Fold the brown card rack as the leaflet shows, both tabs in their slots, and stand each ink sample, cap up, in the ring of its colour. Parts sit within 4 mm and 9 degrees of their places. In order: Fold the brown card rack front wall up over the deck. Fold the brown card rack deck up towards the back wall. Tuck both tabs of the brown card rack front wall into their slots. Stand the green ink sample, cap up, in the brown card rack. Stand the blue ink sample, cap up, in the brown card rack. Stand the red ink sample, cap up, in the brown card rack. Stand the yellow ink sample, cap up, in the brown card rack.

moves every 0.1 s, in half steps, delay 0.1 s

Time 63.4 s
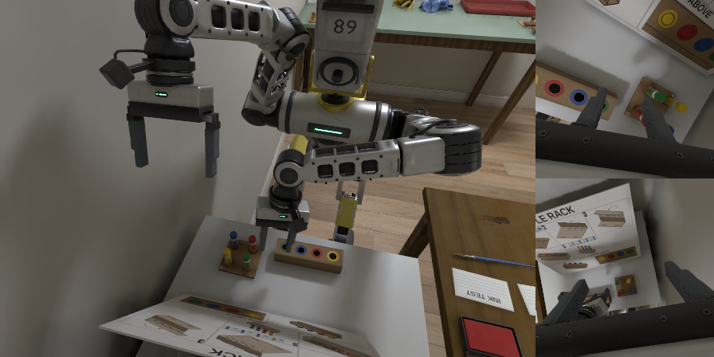C546 R462577330492590457403503524110e507555406 L500648335485595474401486507046e580582346

L462502495486566497500
L461502497485564499500
L462500495485564499497
L463500496486564497500
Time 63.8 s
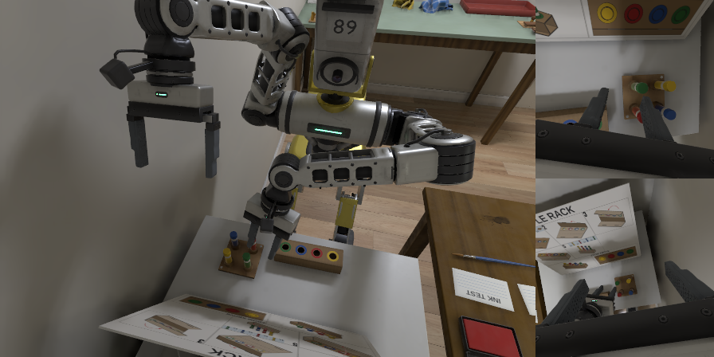C546 R462577330492590457403503524110e507555406 L491649334473593474417491555043e578586345

L463500496486562497500
L470502497488552498500
L479502500491538500500
L491500500496520500500
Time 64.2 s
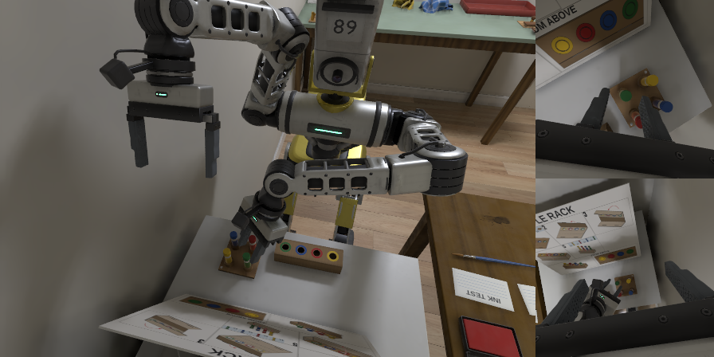C546 R462577330492590457403503524110e507555406 L484649333465591478447500585043e576591343

L498500499
hold
hold
L499518502
L500536504
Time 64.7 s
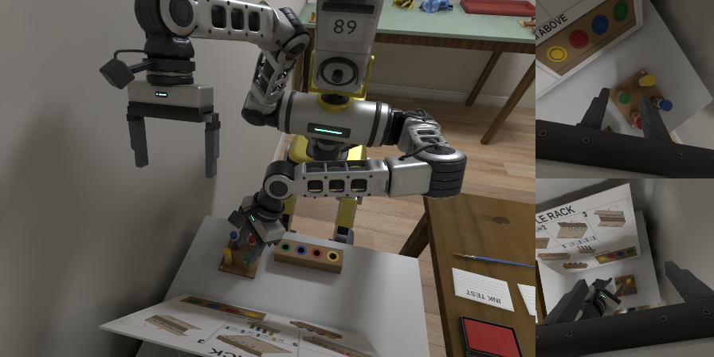C546 R462577330492590457403503524110e507555406 L484649333464591479452501588043e576592342

L501536503
L500526500
L500518500
L500510500
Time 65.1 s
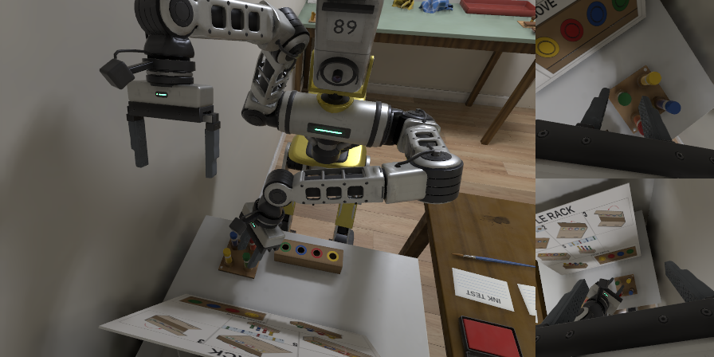C546 R462577330492590457403503524110e507555406 L484656334463591479452501587043e575595342

hold
hold
L500500500500498500470
hold
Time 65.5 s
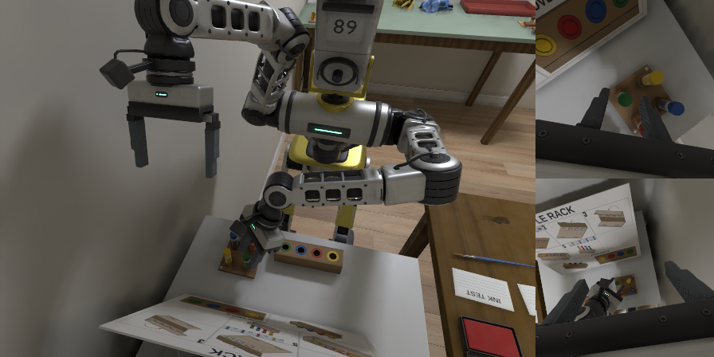C546 R462577330492590457403503524110e507555406 L484657334464591479452501587043e575596341

hold
hold
L500496500
L500478500500500500495e504484505
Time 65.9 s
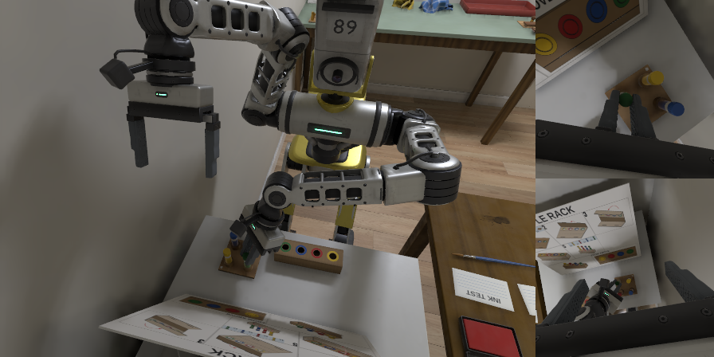C546 R462577330492590457403503524110e507555406 L484657334464591479451501587017e575596342

L500456500e505476507
L502434501e509470509
L508424502e515466510
L532434513
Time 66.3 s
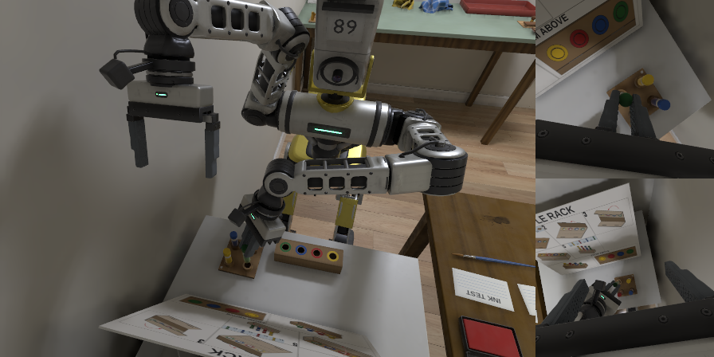C546 R461577330492590457403503524110e507554406 L484646334464591479451501587017e576591343

L557456524
L572478530
L578496533
L574520531
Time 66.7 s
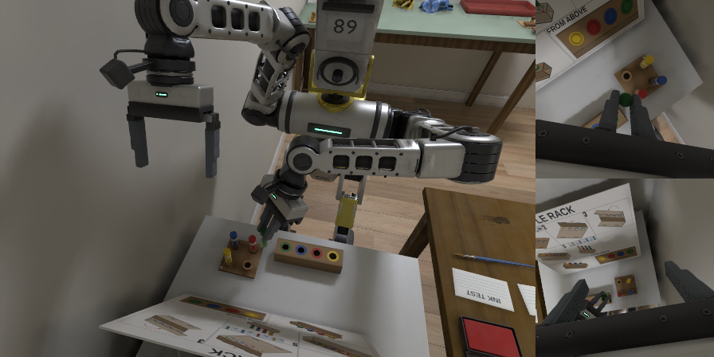C546 R462577330492590457403503524110e507554406 L497637339463591479451501587017e587584343

L564540525
L537548515
L512542507
L502526501
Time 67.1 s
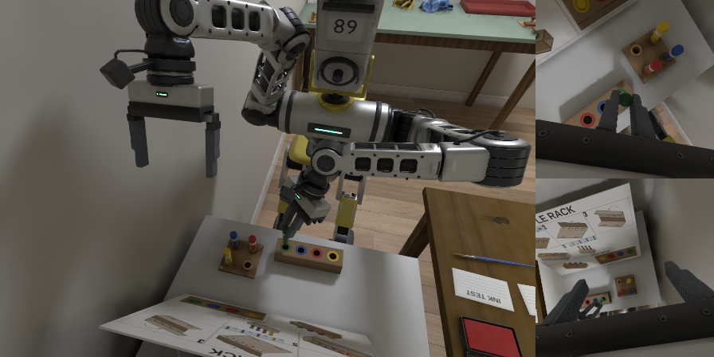C546 R462577330492590457403503524110e507554406 L508645344464591479451501587017e598585342

hold
hold
hold
L502512501e502498501
L502522501
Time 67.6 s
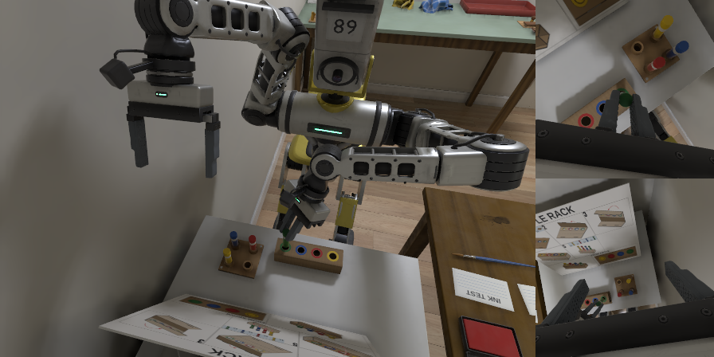C546 R462577330492590457403503524110e507554406 L508647344464591479451501587017e598587341

L500516500
hold
hold
L502498501
L502488501
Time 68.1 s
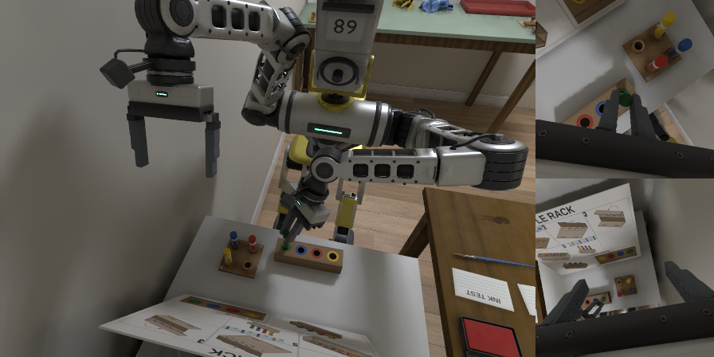C546 R462577330492590457403503524110e507555406 L508649344463590478451501587017e598587341

L498486499
L498492499
hold
hold
